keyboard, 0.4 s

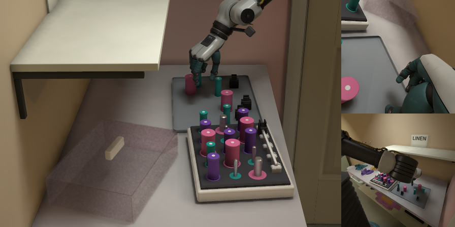R 85 737 1589, -7 100 2, -80 -4 -60, 27, tips 14 18 124, 15 76 125, 7 44 74, -10 40 66, -21 40 59. Base. Camera 826, -1 47 88, 100 3 0

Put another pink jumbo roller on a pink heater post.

> a35 w64 k2 e15 l3
